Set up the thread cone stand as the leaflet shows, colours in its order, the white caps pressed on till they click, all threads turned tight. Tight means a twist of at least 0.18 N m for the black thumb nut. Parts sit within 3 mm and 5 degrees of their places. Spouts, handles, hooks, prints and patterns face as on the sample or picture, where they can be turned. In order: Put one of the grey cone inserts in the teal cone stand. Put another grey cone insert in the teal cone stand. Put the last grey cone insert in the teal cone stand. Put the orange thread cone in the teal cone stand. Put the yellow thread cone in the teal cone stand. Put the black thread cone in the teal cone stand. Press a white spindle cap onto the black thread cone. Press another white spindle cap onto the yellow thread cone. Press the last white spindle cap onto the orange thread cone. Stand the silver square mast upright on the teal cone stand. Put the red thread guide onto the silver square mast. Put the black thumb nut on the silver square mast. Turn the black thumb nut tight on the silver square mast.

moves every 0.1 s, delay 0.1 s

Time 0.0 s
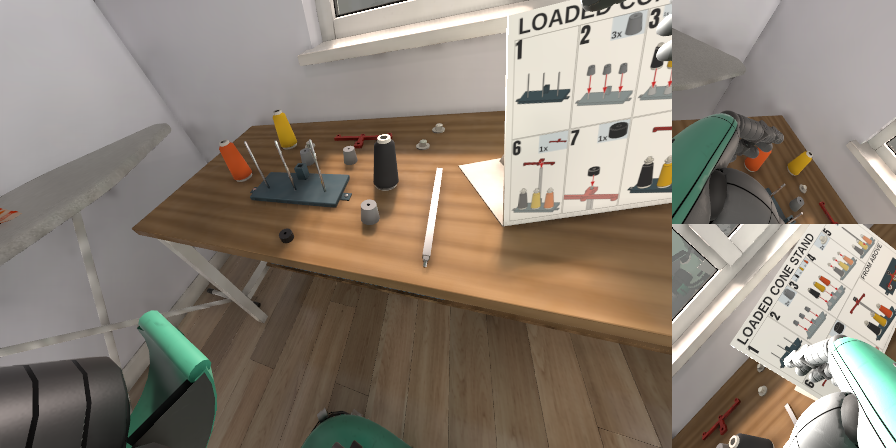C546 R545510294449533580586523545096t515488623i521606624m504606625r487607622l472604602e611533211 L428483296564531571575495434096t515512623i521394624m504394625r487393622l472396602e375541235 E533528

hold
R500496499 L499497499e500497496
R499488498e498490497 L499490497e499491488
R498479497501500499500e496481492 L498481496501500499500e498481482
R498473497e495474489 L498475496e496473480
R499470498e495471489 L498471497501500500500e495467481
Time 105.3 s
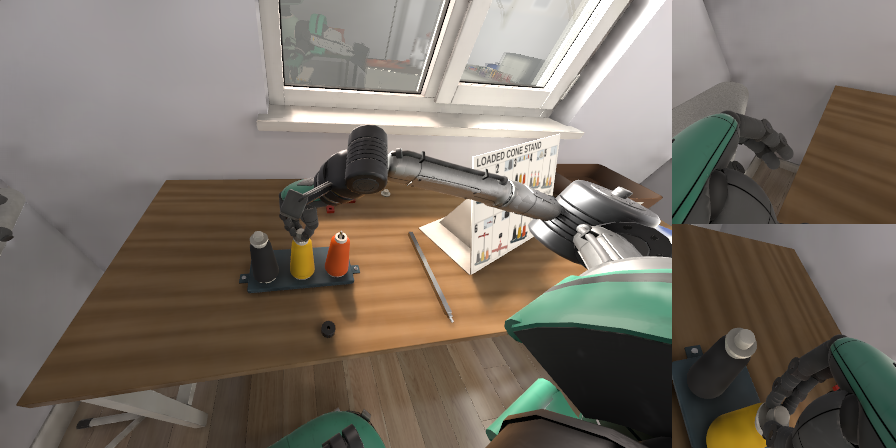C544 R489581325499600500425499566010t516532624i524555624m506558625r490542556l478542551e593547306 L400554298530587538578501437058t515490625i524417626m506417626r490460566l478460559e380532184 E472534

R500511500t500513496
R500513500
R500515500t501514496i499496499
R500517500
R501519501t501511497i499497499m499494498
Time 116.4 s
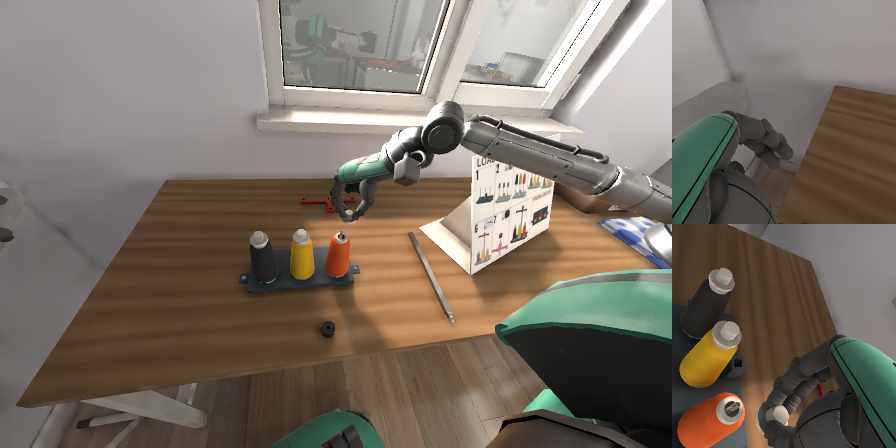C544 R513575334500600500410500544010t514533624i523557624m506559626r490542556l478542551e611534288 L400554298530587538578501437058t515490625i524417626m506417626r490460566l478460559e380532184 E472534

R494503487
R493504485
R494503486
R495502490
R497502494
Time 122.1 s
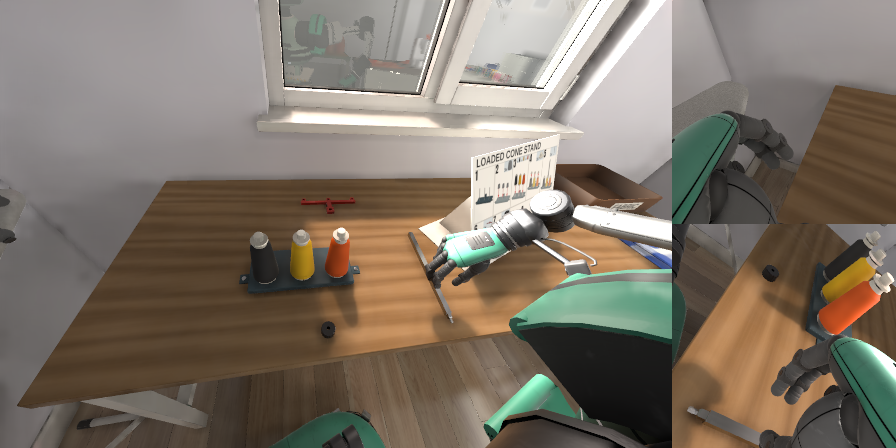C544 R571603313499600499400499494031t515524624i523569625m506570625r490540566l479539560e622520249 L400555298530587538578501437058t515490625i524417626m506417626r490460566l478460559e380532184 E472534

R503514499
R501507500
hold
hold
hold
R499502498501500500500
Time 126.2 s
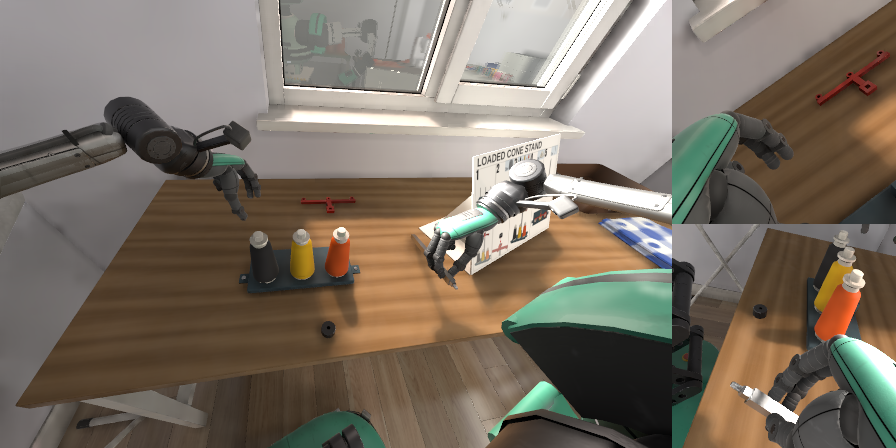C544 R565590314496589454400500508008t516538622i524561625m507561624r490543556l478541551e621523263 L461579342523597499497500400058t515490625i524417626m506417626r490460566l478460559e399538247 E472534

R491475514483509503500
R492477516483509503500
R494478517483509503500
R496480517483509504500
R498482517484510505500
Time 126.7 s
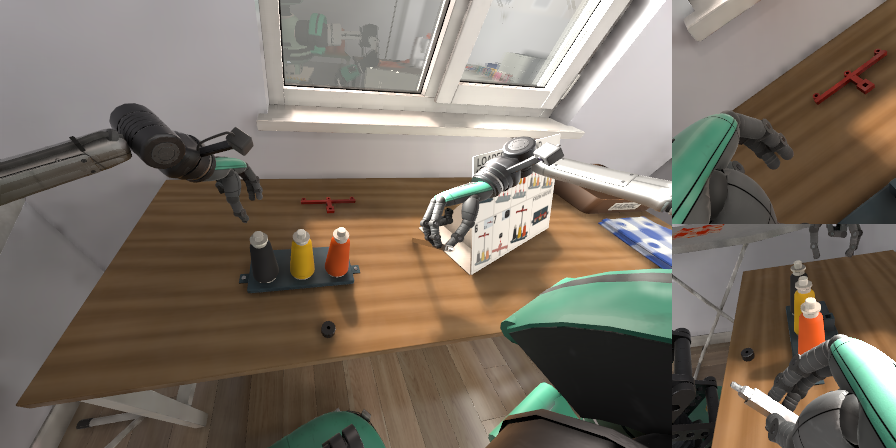C544 R560576322481568429403500525008t516538622i524560625m507561624r490543556l478541551e618528275 L461580342523597499497500400058t515490625i524417626m506417626r490460566l478460559e399538248 E472534

R500483518484510505500
R501485518485510505500
R503487517486510506500
R505488515487510506500t501512496m499493497
R504486510490508504500
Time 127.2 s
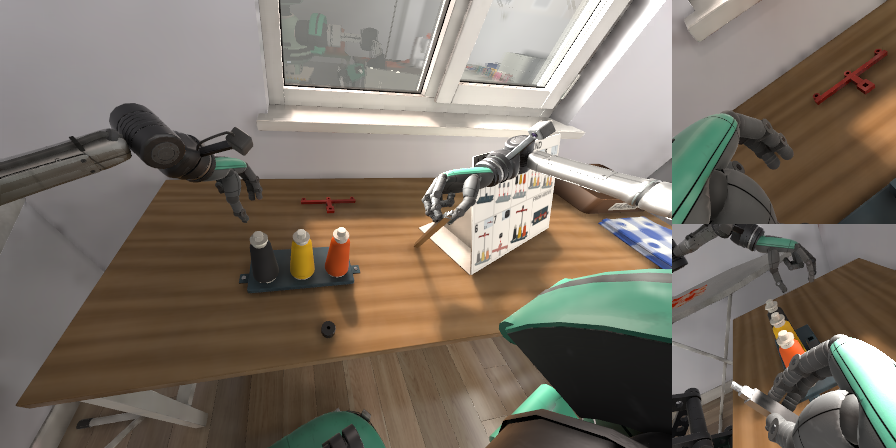C544 R560568330462546420410499543008t516538622i524560625m507561624r490543556l478541551e616531281 L461580342523597499497500400058t515490625i524417626m506417626r490460566l478460559e399538248 E472534

R501481505493506503500e502502497
R495473501495507502500e506503490
R489468499496509502500e508505485
R479467497495512502500e509507481
R470472496492514502500e508510480 Le501497500
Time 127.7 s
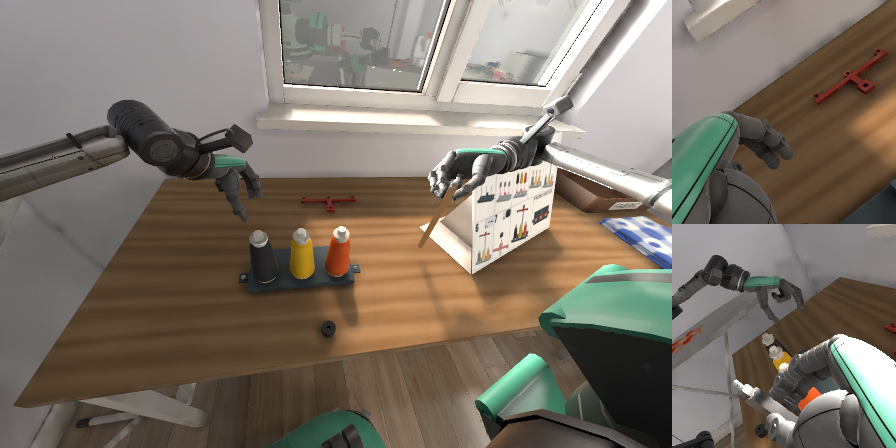C544 R556554331448536422417501556008t516538623i524561625m506561624r490543556l478541551e618533275 L461580341523597499497500400058t515490625i524417626m506417626r490460566l478460559e399538247 E472534

R460474497493517502500e508511481
R454475499496518502500
R451477501499519499500
R450475503501519497500
R450474505503518495500
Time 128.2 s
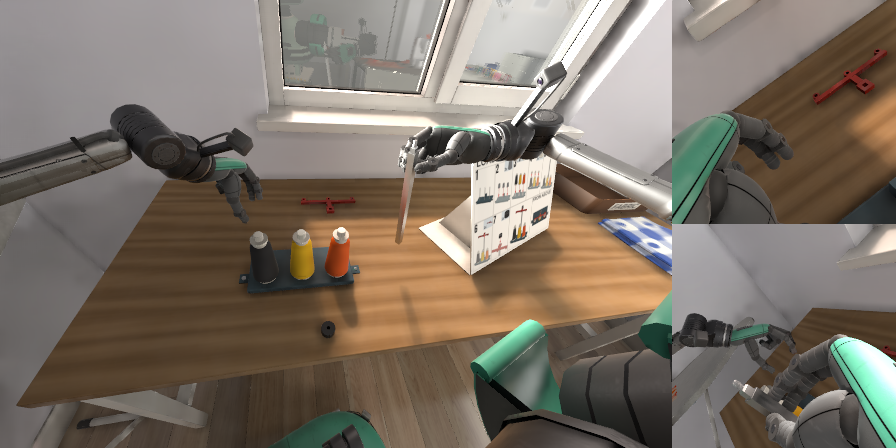C544 R532542332427531440438505578008t516538623i524561625m506561624r490543556l478541551e621536269 L461581342523597499497500400058t515490625i524417626m506417626r490460566l478460559e399538248 E472534

R451475506505518494500
R451476507505519494500
R450479507504519496500
R451485505502517501500
R454493503500515508500
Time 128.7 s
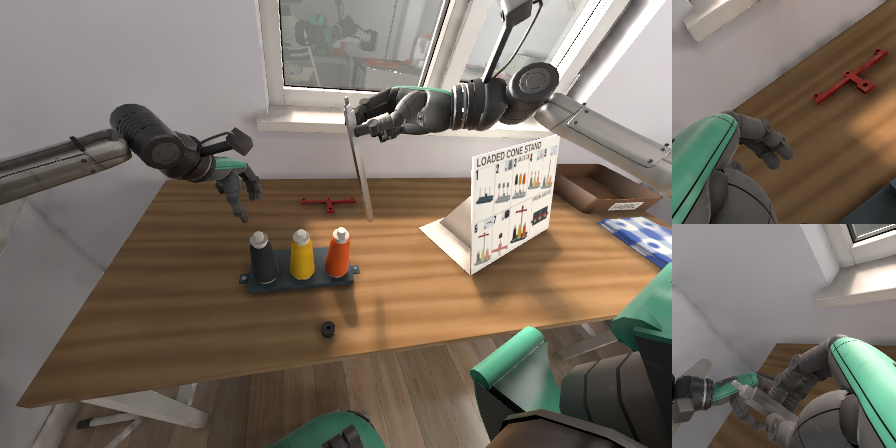C544 R509533337416540464463505593008t516538623i524561625m506561624r490543556l478541551e619533273 L461581342523597499497500400058t515490625i524417626m506417626r490460566l478460559e399538248 E472534

R463503501499511513500 L500500500
R474511499498507517500
R482520498498505519500t502513495
R485526498498505519500
R489529498498505515500
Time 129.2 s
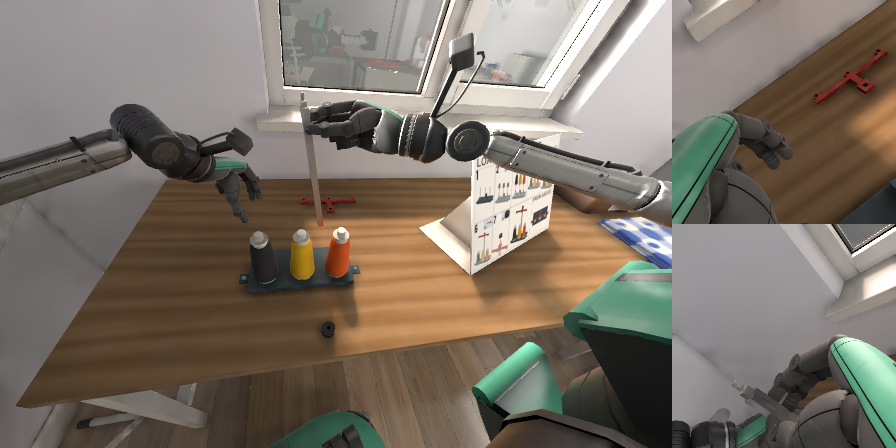C544 R492538337403512478478500597007t516538623i524561625m506560624r490543556l478541551e616533281 L461581342523597499497500400058t515490625i524417626m506417626r490460566l478460559e399538248 E472534

R493529498498505511500
R496524499499504507500
R499517499500503504500
R500509500500502501500
R500503500
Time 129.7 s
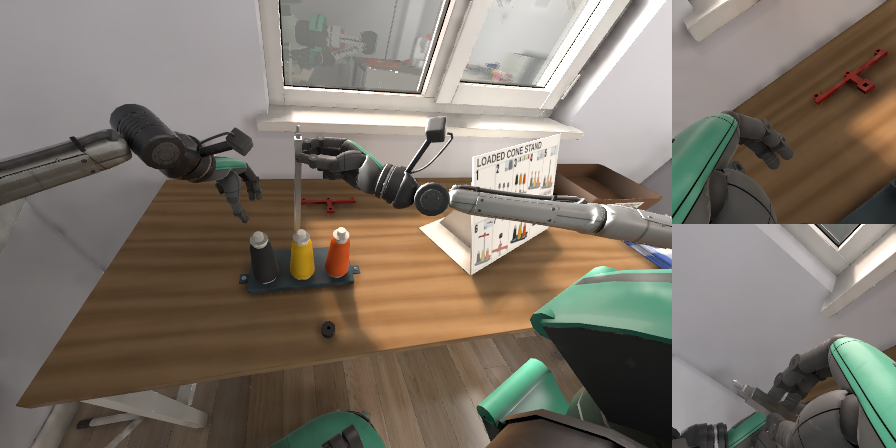C544 R490548337401500484484499599007t517538622i524561625m506560624r490543556l478541551e614535284 L461581342523597499497500400058t515490625i524417626m506417626r490460566l478460559e399538248 E472534

hold
hold
R501500500
R501501501
R501503501
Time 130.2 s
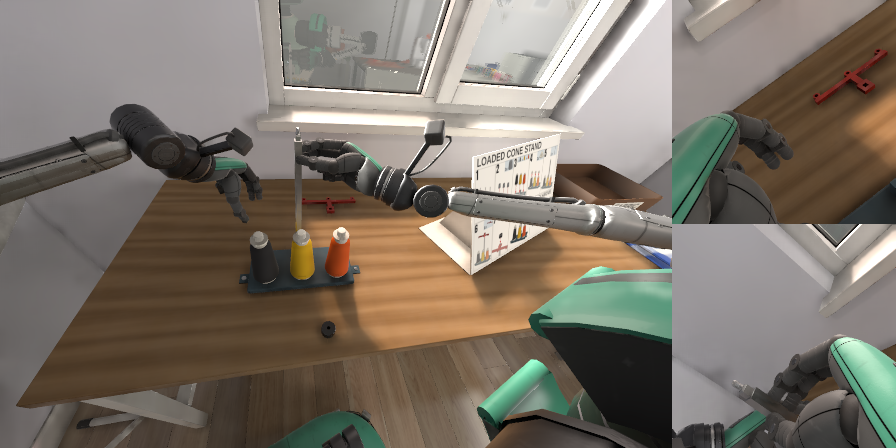C544 R490549337401501484484500599007t517538622i524561625m506560624r490543556l478541551e614535284 L461581342523597499497500400058t515490625i524417626m506417626r490460566l478460559e399538248 E472534

R501503501
R502504502
R501504501
R501504500
R500503500
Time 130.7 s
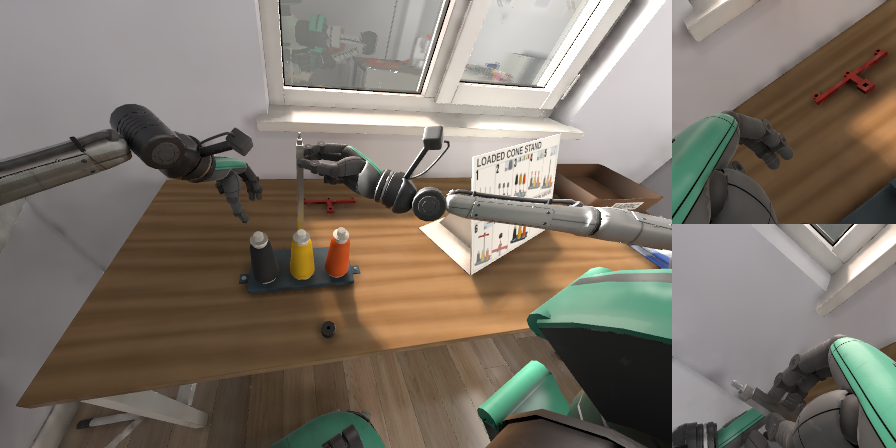C544 R491551338401501484484500599007t517538622i524561625m506560624r490543556l478541551e614535284 L461581342523597499497500400058t515490625i524417626m506417626r490460566l478460559e399538248 E472534

R500503500
R500504500
R500504500
R500504500
R500499500
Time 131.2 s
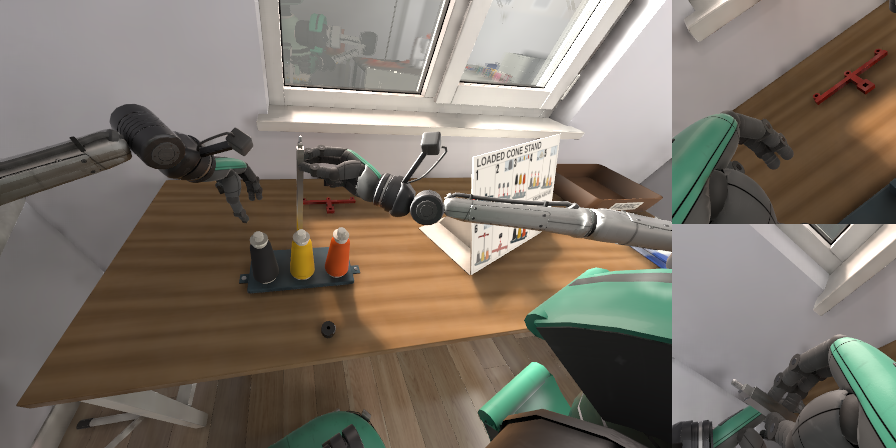C544 R491553338401500484484499599007t517539622i524561625m506560624r490543556l478541551e614535285 L461581342523597499497500400058t515490625i524417626m506417626r490460566l478460559e399538248 E472534

R500499500
hold
hold
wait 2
R500497499
R500495499
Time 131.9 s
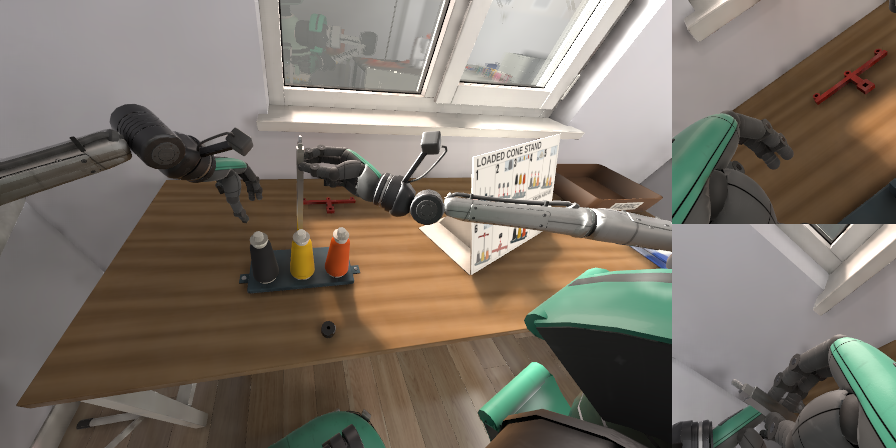C544 R491553338401501484484500599007t517539622i524561625m506560624r490543556l478541551e614535284 L461581342523597499497500400058t515490625i524417626m506417626r490460566l478460559e399538248 E472534

R500493500
R501494500500500501500
R501496500
hold
hold
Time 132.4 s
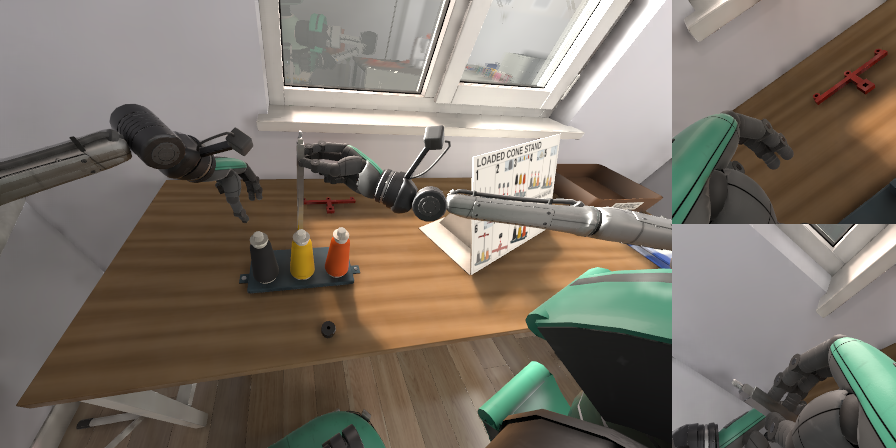C544 R491550338401500484484500599007t517539622i524561625m506560624r490543556l478541551e614535284 L461581342523597499497500400058t515490625i524417626m506417626r490460566l478460559e399538248 E472534

R500499499
hold
hold
Rt500513495i498493498
R500500502
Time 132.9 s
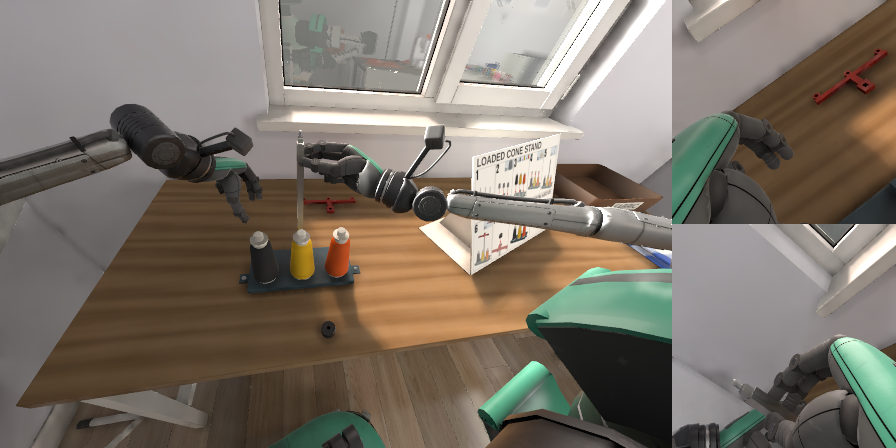C544 R491550338401500484484500599007t517539622i524561625m506560624r490543556l478541551e614535284 L461581342523597499497500400058t515490625i524417626m506417626r490460566l478460559e399538248 E472534

R500501503
R500503503
R500504501
R500504500
R500504499
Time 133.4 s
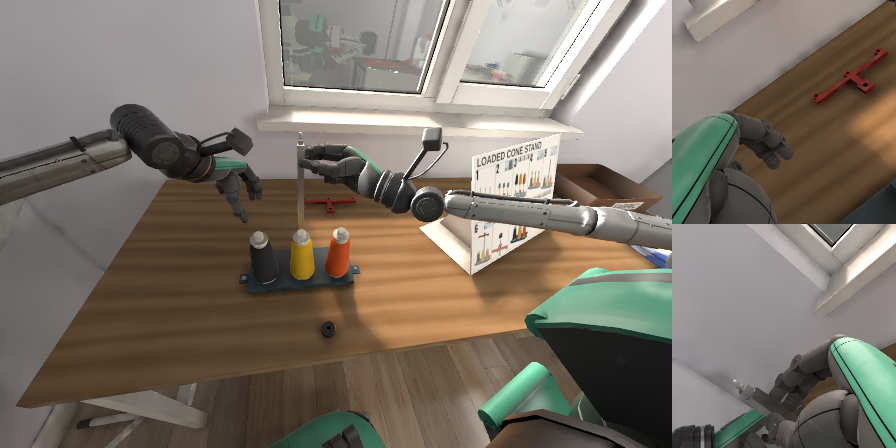C544 R491552339401500484484500599007t516539622i523561625m506560624r490543556l478541551e614535284 L461581342523597499497500400058t515490625i524417626m506417626r490460566l478460559e399538248 E472534

R500504499
R500504499
R500504499
R500504499
R500504500
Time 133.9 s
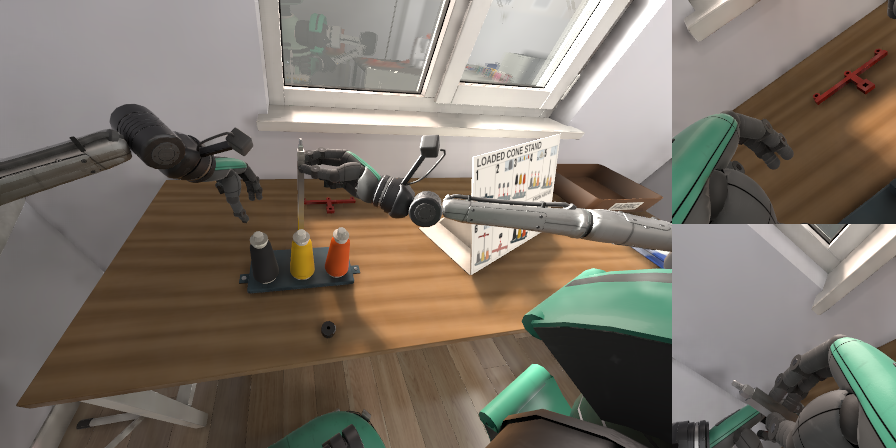C544 R491554338401500484484500599007t516539622i523561625m506560624r490543556l478541551e613535285 L461581342523597499497500400058t515490625i524417626m506417626r490460566l478460559e399538248 E472534

R500503500
R500504499
R500504499501500500500
R500505499
R500505500
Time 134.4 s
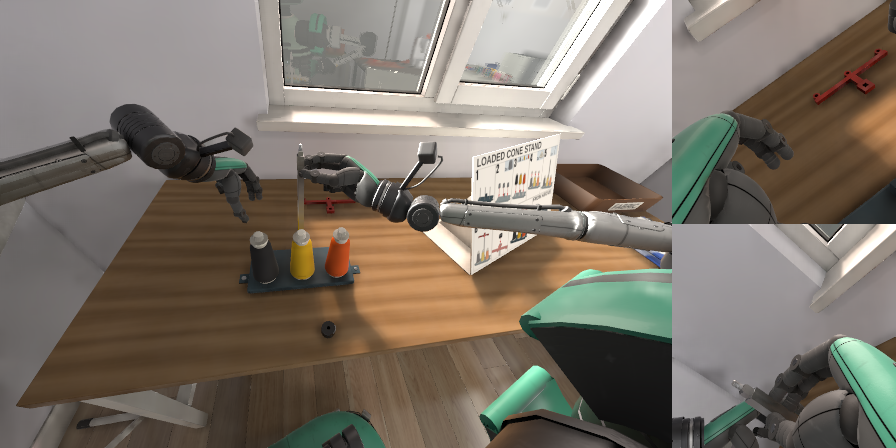C544 R491556338401500484484499599007t516539622i523561625m506560624r490543556l478541551e613536285 L461581342523597499497500400058t515490625i524417626m506417626r490460566l478460559e399538248 E472534

R500505500
R500505500
R500505499
R500505500
R500505500
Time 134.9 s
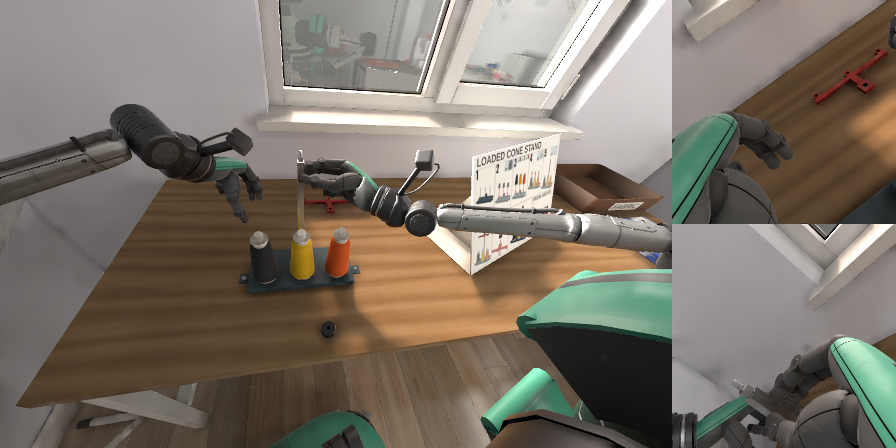C544 R491559338401500484484499599007t516539622i523561625m506560624r490543556l478541551e612537286 L461581342523597499497500400058t515490625i524417626m506417626r490460566l478460559e399538248 E472534

R500505500
R500505499
R500506500
R500506500t499513495i500494498
R500499500
